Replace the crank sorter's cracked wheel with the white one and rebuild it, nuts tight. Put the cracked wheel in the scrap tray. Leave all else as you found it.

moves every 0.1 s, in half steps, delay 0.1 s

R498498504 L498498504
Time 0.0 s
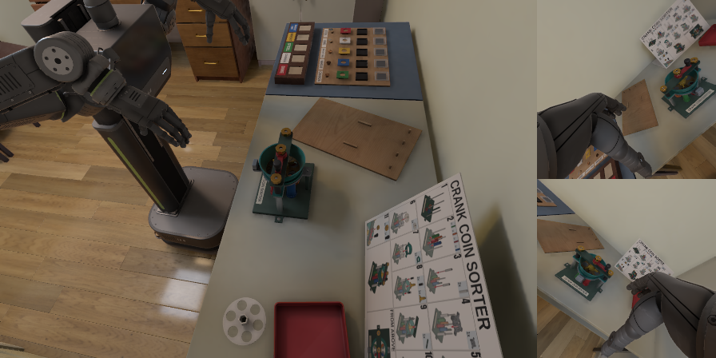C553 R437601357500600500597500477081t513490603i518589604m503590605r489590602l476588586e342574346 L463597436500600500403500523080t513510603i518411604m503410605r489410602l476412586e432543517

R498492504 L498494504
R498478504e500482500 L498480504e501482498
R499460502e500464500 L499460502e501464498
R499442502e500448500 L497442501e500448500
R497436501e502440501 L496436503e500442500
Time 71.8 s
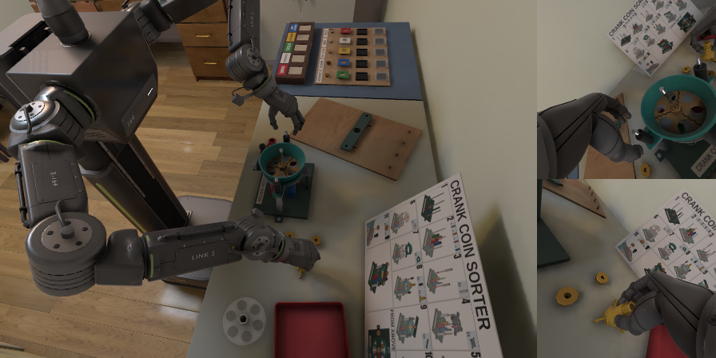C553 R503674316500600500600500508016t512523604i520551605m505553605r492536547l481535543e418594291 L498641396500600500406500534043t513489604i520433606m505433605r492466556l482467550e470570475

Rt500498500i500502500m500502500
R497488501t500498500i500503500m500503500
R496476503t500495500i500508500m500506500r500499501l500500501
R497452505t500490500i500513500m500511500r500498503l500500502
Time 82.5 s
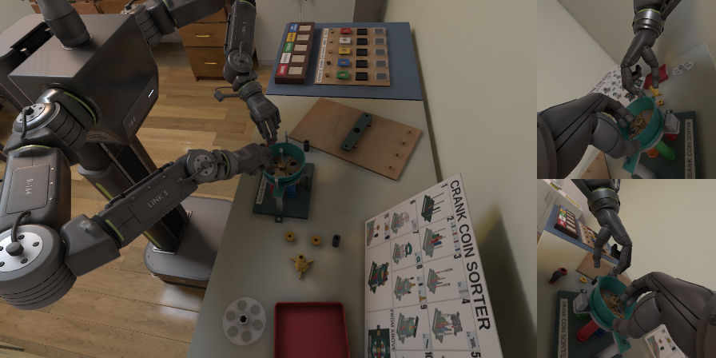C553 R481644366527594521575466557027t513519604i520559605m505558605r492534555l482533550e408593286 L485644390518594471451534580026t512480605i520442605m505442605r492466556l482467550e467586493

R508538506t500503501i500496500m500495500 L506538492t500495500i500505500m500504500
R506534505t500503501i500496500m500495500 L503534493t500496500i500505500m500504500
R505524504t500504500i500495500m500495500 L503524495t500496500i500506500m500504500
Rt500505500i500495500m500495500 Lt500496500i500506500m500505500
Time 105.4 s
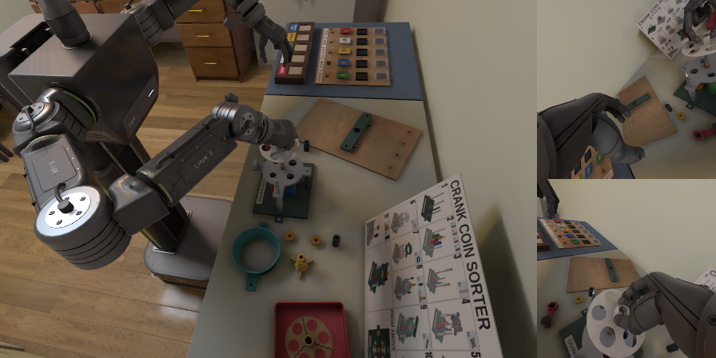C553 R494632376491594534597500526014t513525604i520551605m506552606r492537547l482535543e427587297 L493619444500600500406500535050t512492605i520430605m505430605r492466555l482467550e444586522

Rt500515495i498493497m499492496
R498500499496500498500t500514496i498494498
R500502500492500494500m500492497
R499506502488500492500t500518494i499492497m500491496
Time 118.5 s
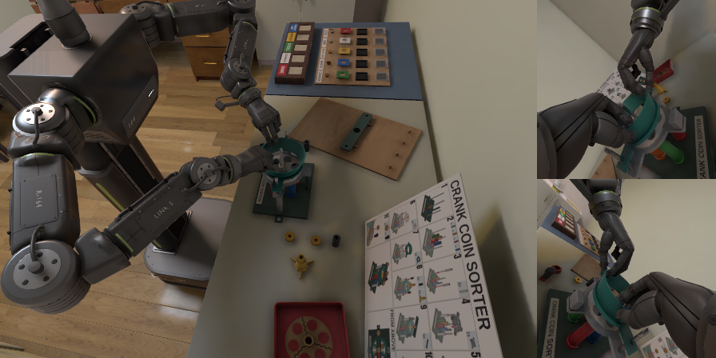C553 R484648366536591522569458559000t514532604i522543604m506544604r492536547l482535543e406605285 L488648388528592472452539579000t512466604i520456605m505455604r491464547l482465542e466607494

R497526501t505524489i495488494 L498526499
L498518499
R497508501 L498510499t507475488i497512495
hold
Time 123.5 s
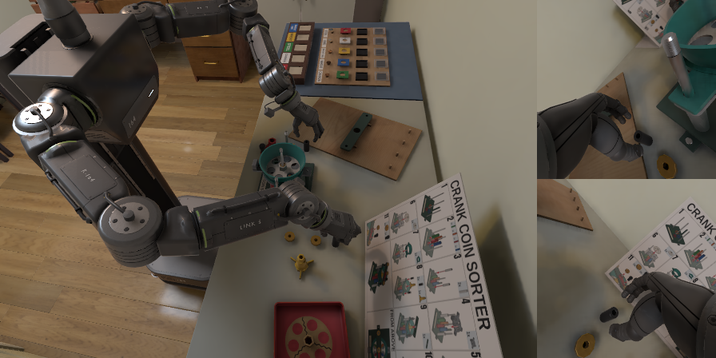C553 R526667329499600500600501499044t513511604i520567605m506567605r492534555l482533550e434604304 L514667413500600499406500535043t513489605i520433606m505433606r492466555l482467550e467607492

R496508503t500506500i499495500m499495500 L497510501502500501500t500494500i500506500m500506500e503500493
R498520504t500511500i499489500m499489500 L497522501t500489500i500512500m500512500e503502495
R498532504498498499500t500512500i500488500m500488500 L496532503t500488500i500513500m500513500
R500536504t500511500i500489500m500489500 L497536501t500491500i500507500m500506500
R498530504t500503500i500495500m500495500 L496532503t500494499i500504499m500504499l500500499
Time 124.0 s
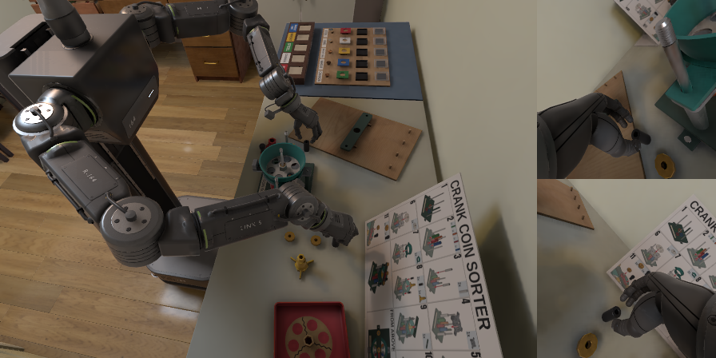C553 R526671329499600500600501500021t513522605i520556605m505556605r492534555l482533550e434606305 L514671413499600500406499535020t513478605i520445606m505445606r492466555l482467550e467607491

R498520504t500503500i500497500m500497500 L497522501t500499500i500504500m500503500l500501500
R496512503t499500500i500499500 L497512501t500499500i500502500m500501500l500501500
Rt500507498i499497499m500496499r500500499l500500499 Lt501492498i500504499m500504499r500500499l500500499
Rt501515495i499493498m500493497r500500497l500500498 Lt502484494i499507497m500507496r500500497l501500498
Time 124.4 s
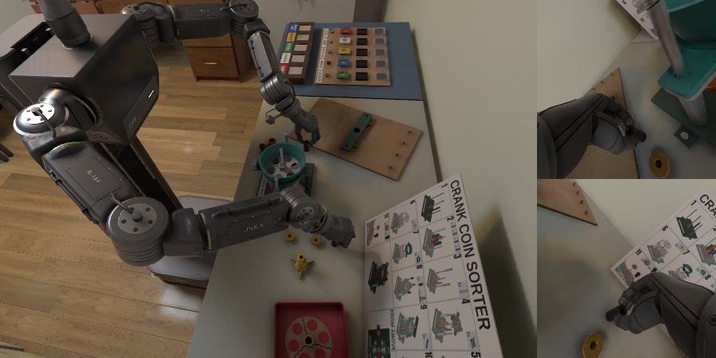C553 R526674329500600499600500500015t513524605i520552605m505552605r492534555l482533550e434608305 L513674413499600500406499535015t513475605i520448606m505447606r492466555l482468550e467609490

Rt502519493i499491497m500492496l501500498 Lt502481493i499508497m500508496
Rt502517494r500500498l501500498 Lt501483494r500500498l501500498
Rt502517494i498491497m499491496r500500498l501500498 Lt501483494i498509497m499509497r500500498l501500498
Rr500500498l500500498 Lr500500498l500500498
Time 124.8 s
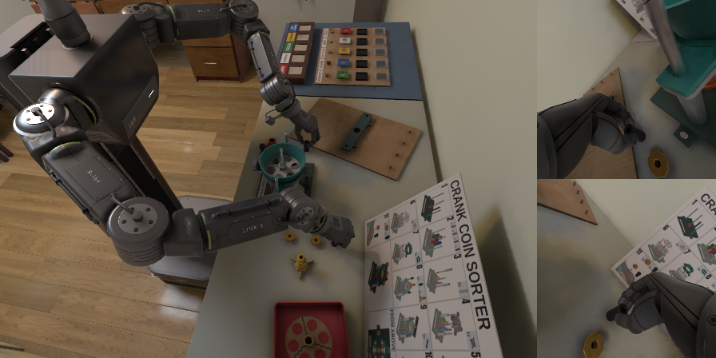C553 R526674329500600499600500500011t513527604i520551605m506551605r492534552l483533548e435608305 L513674413499600500406499535011t513472604i520449605m506448605r492467552l483468547e467609490

Rr500500498l500500498 Lr500500498l500500498
hold
R497496501r500500498l500500498 L499496502r500500498l500499498
R497482501 L497482501
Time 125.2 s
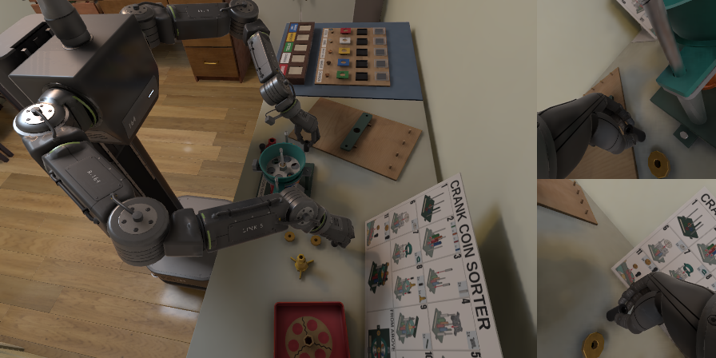C553 R526674329500600499600500500011t513527604i519551605m505550605r492534550l482533546e434608305 L513674413499600500406499535011t513472604i519449605m505449605r492467550l482467545e467609490

R494464504 L496462498
R480434515r500501499l500501499 L489430490
R460412530 L481400480t501484494i499509497r500499499l500499499
R438396544e469448461 L471378469e511442490
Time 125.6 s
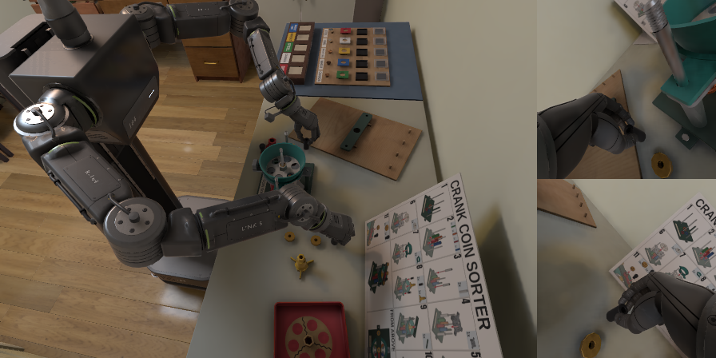C553 R525669330500600499600500500011t513527604i519551605m505550605r492534548l482534544e433604303 L513668412500600500406500535011t513472604i519449605m505449605r492467549l482467544e468606491

R423392557e463444461 L462366458e515432483
R413392563m500492497r499501499l500501499 L458362454
R409394568502500501500 L457362451i499508497m500508496r500499499l500499499e514398465
R408394570t501516495 L454370448e510376456
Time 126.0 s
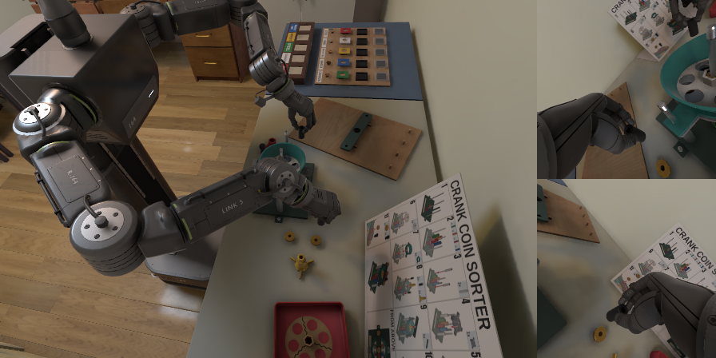C553 R514652339501600499600499500011t513527604i519551605m505550605r492535547l482535543e427596297 L508648406500600500406500534011t513472604i520449605m505449605r492466548l482466543e470595488

R408394570 L452386447e502360448
R407400567t501515495r500501500 L454422452e497386450
R410410566t501514495i499492497m500493497 L460460459t501483494i498509497r499499500e498426453
R423438557t500513496i499493498m500494497 L472492474
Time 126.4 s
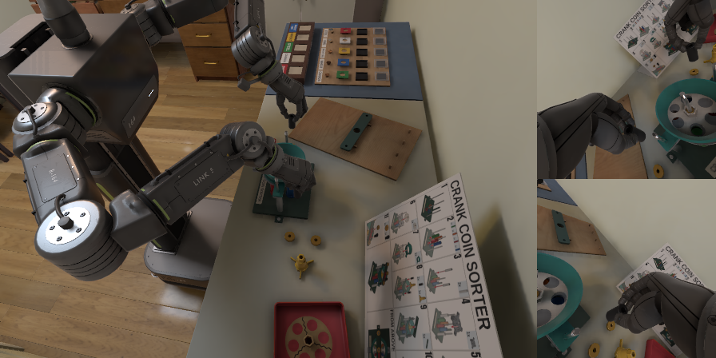C553 R500636349501600500600499500011t513527604i519550605m505550605r491536547l482535543e423589294 L501631398500600500406500535011t513472604i520449605m505449605r492465547l482465542e470576481

R440468547t500512496e499476502 L484508486
R461496531i499494498e501482503
R479510517e501484503
Re501488503 L497502501
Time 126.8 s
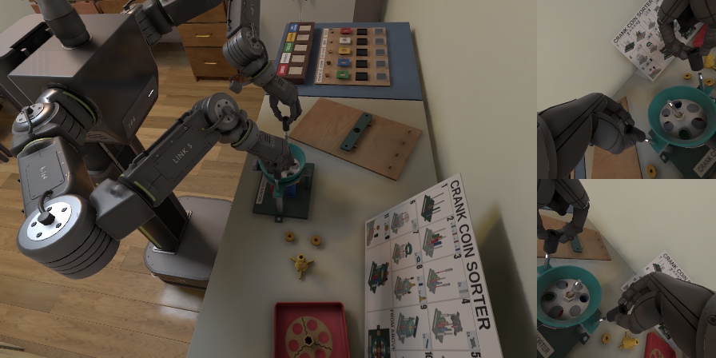C553 R491631356500600500600500500012t512526604i520550605m505550605r491536547l482535543e423586294 L498632395499600500406499535011t512472604i520449605m505449605r491464547l482465542e470575478

Rt501513496
Rt502514495i499493497m499493497
Rt502515495
hold
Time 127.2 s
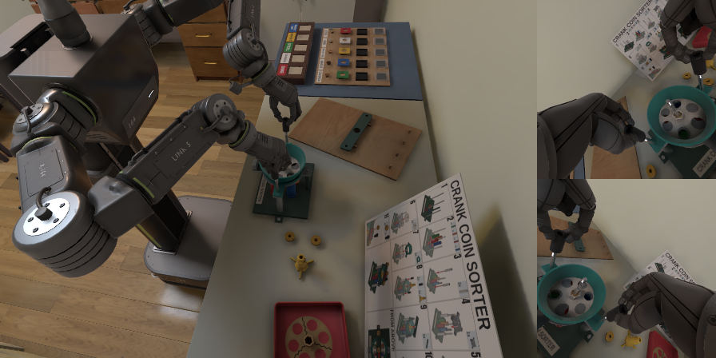C553 R490632356500600500600500500011t513527604i520550605m505550605r491536547l482535543e422585294 L498632395499600500406499535011t512472604i520449605m505449605r491464547l482465542e470575478

Rt501517494i499491497m500492496 Lt501484494i499508497
hold
Ri498491497
R499500502t502517494 L499500502
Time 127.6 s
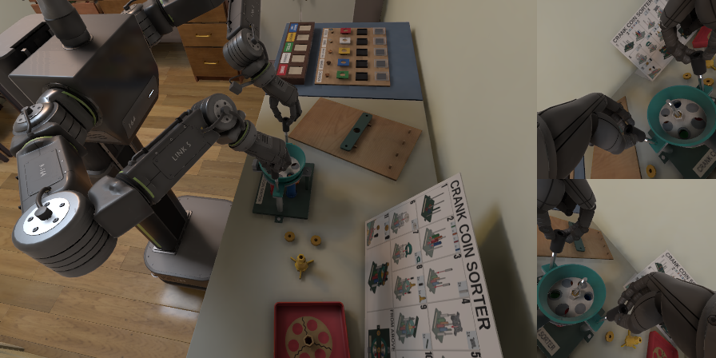C553 R490632356500600500600500500011t512527604i521550605m505550605r491536547l482535543e422585294 L498632395499600500406499535011t512472604i520449605m505449605r491464547l482465542e470575478

R499506502498500499500 L496506503499500497500
R502514501496500498500 L496514505497500496500
R500526500 L496524505
R500538500 L496536505
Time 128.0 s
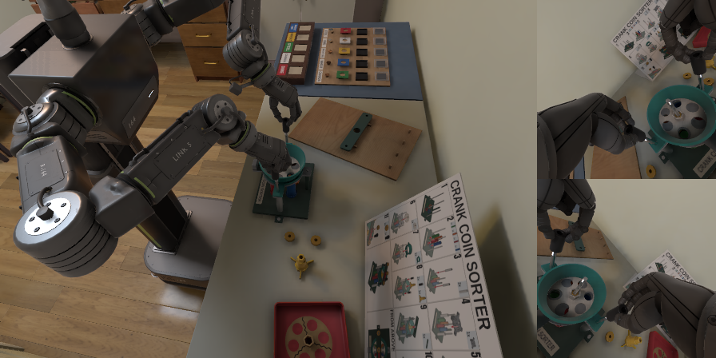C553 R491634356500600499600500500011t513527604i520550605m505550605r491536547l482535543e423586294 L498633395501600500406501535011t512472604i520449605m505449605r491464547l482465542e471576479

R499554502 L496552503
R499566502 L497566501
R497562501 L497566501
R497552501 L499556502e507528490
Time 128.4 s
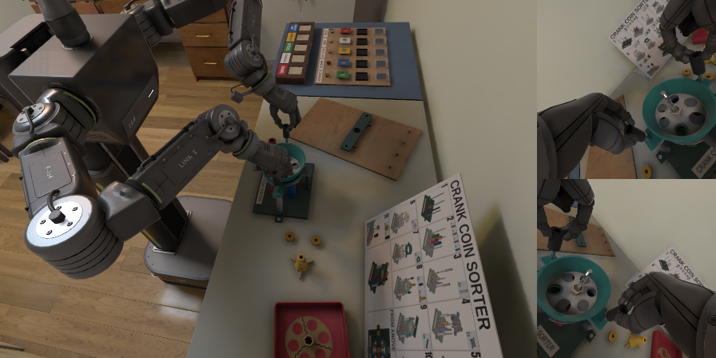C553 R491642356501600498600499500011t513527604i520550605m505550605r491536547l482535543e424590294 L498642396501600499406501535011t512472604i520449605m505449605r491464547l482465542e472581478

R497536501 L497540501
R497524501 L497528501
L497516501t502483494
R499506502
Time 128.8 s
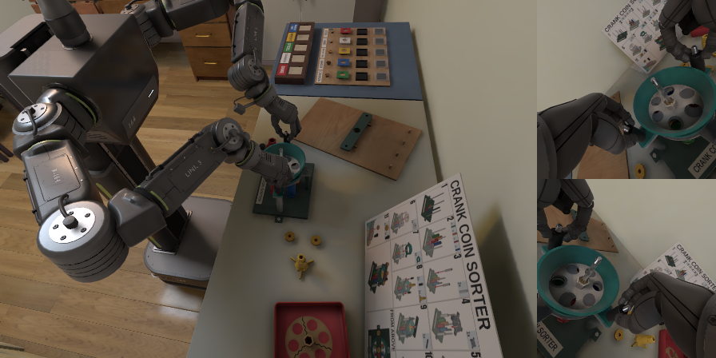C553 R491648356501600499600499500011t513527604i520550605m505550605r491536547l482535543e424593295 L498648395501600499406501535011t512472604i520449605m505449605r491464547l482465542e472584478

L499502502
hold
hold
hold
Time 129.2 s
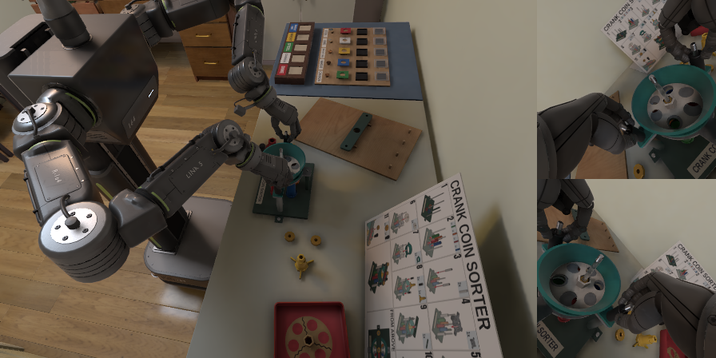C553 R491649356501600499600499500011t513527604i520550605m505550605r491536547l482535543e424593295 L498649395501600499406501535011t512472604i520449605m505449605r491464547l482465542e472584477

Rt501512496i499494498m500494498 L499500502t502487496i499506498m500506498
R497498501t500504499i500498499m500498499 L499498502t500495499i500502500m500502500
Rt500499500i500501500m500501500 Lt500501500i500499500m500499500
R497496501t500499500i500501500m500501500 L499496502t500501500i500499500m500499500
R499486502t500499500i500502500m500502500 L497488501t500501500i500498500m500498500
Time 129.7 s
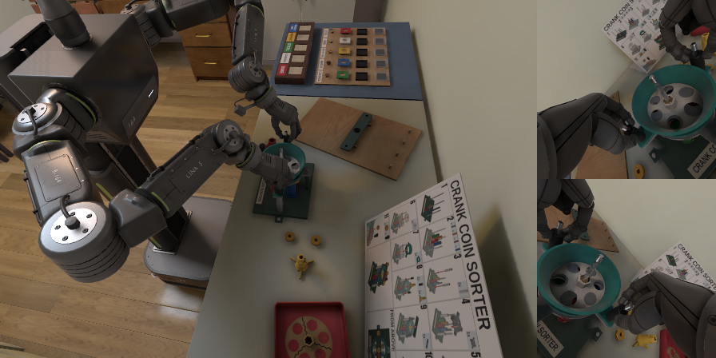C553 R491648356501600499600499500015t512525604i520552605m505552605r491536547l482535543e424593295 L498649395501600499406501535014t512474604i520448605m505447605r491464547l482465542e472584478

R499476497t500498500i500502500m500502500 L499476502t500502500i500498500m500498500
R502470486t500495500i500506500m500506500r500499501l500500501 L507466508t500506500i500494500m500495500r500501501l500501501
R508474468500498500500t500489500i500511500m500512500r500500503e480482486 L522464515501502498500t500511500i500489500m500489500r500502503l501502502
R517498440500496500500t500487500i500514500m500514500r500499504l500498504 L548484529501506498500t500515500i500485500m500485500r500501505l500501503
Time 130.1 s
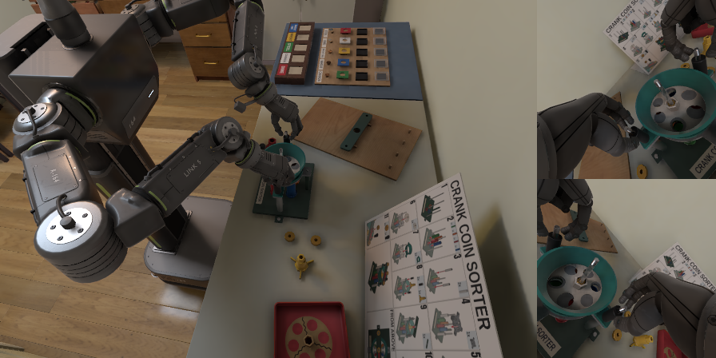C553 R491645354501600499600499500027t512519604i520558605m505558605r491536548l481535544e423591294 L499645396501600499406501535027t512480604i520441605m505441605r491465548l482466543e472582479

R527526413500494500500l500499503 L577510543499510497500t500517500i500483500m500483500l500501503e492512536
R533550392502494501500r500498504l501499504 L602538556498512499500t500515500i500486500m501486500r500500502l500501505e493526539
R537562378502494501500r500499504l501499503 L616554563498514499500r500500502e496532527
R537566374502494501500r500499503 L621562568500514500500l501500503
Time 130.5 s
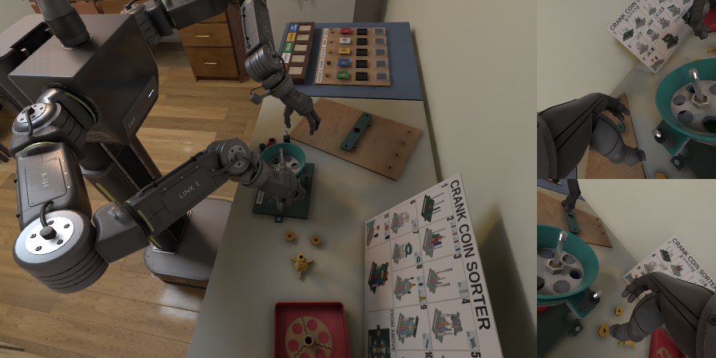C553 R496650339500600499600500504046t512510604i520568605m505568605r492534554l482533548e416593290 L513648403501600499409501540063t512499605i520423605m505423605r491466552l482467549e471584484

R535566373500494500500 L624564569501514498500m500499500r500500502
R532558385501494498500r500500501l500500501 L624564569499514497500r500500502
R525548404 L626566570499514497500
R519534432499496497500 L625566572499514497500
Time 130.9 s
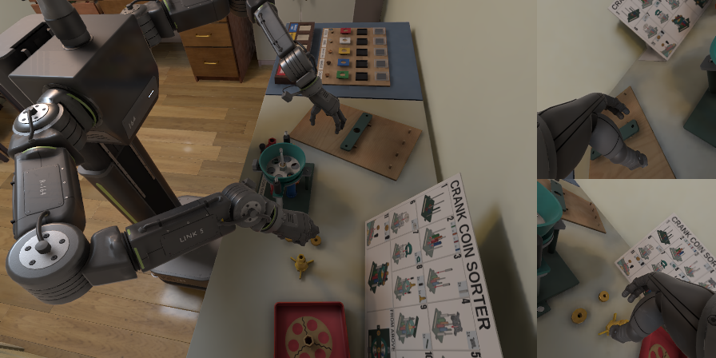C553 R502660321499600500600501507046t512509604i520568605m505568605r492534555l482533550e413597288 L532658413501600499412501548066t512500604i520422605m505422605r491466555l482467550e471591485

R511520459 L622564570500512496500
R505510480 L610558562500512496500
L593548552500510496500
R499500497500500500500 L566536538
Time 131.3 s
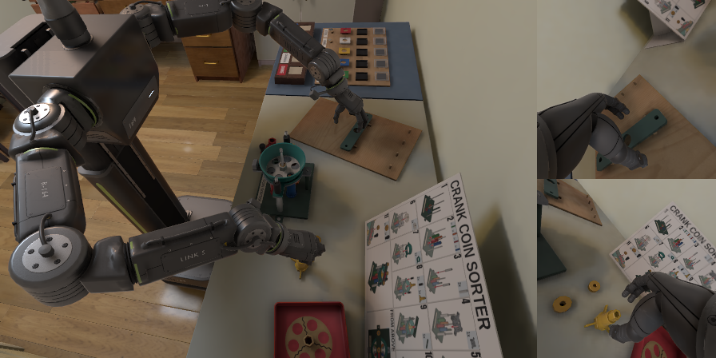C553 R503663315500600500600500508046t512509604i520568605m505568605r492534555l482533550e412598288 L551668423501600499416501554066t512500604i520422605m505422605r491466555l482467550e473602478

L541524526499504497500
hold
hold
L501502503
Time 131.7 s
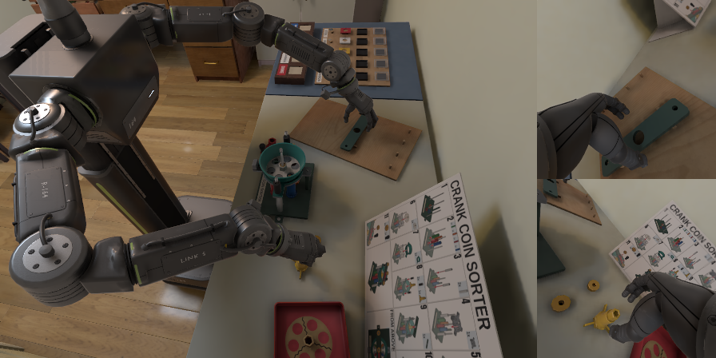C553 R503663315500600500600500508046t512509604i520568605m505568605r492534555l482533550e412598288 L556671426502600499417502555066t512500604i520422605m505422605r491466555l482467550e473606474

hold
hold
hold
hold
R496512503t500506500i500494500m500495500
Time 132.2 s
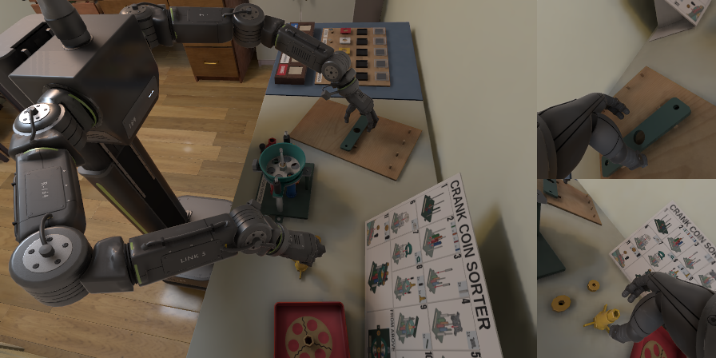C553 R503663315500600500600500508046t512509604i520568605m505568605r492534555l482533550e412598288 L557671426502600499416502555066t512500604i520422605m505422605r491466555l482467550e473607473

R496528503t500512500i500489500m500489500
R496546503t500512500i500488500m500488500
R497554501t500511500i500489500m501489500e515518509
R497548501t500501500i500499500m500499500
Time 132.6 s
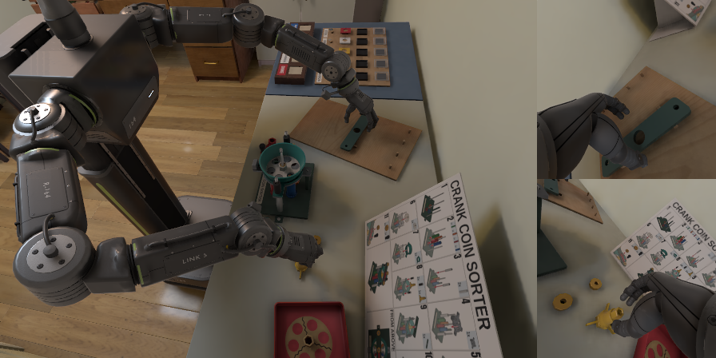C553 R503668315500600500600500508024t512521604i520557605m505557605r492534555l482533550e413600288 L556671426502600499417502555066t512500604i520422605m505422605r491466555l482467550e473607473

R497534501t501508498i499496499m500496499r500500499l500500499
Rt500503500i500498500m500497500r500500501l501500500
R497508501t500500501
Rt500505499i500499500m500498499r500500499
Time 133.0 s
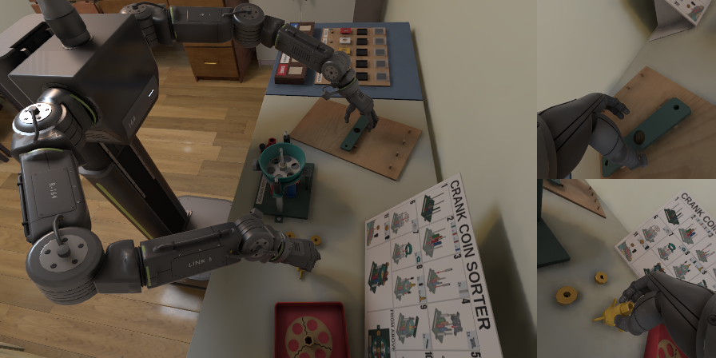C553 R503673315500600500600500508017t513524604i520553605m505554605r492534556l482533550e414601289 L556671426502600499416503555066t512500604i520422605m505422605r491466555l482467550e473607473

Rt502515495i499495498m500495497r500500497l500500498
Rt502521492i498492497m499492496
Rr500500497
Rt501519493i499491497m500489496l501500498
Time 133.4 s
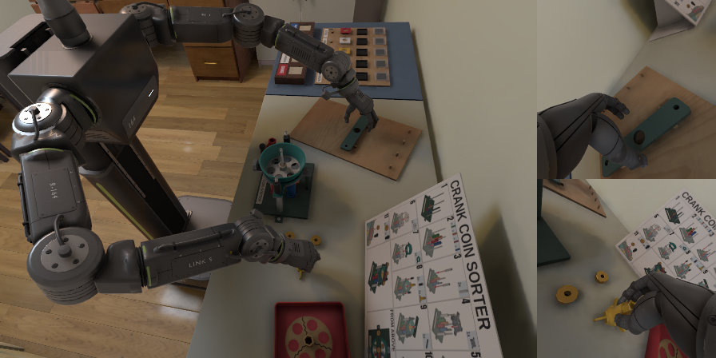C553 R503674315500600500600500508014t513527604i519552605m505554605r492534553l482533548e414601289 L557671426502600499416502555066t512500604i520422605m505422605r491466555l482467550e473607473

Rr500500498
Rr500500498l501501498
R497496501r500500498l500500498
R497484501
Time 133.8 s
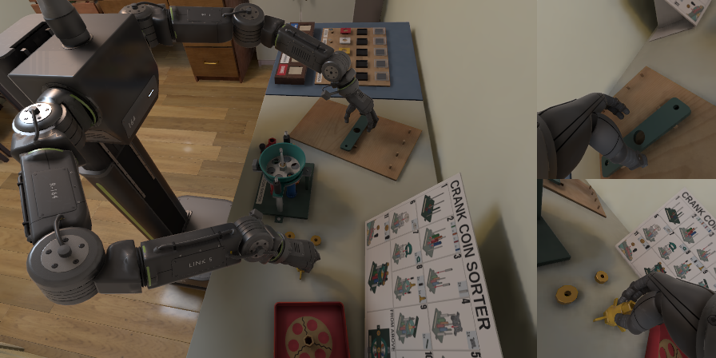C553 R503674315500600500600500508014t513527604i520551604m506554605r492534551l483533546e414601289 L556671426502600499417502555066t512500604i520422605m505422605r491466555l482467550e473607473

R497466505r500500498l500500498
R495438520500502500500
R493414539500504500500
R489396561500506500500
